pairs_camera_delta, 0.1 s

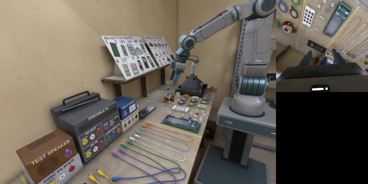R 212 -69 764, -19 86 48, -4 48 -88, 69. Base. Camera 479, -9 -94 -33

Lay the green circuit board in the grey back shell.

position x=+0 y=+0 z=+0 | base forward=-49 left=+1 turn_left=-2.2
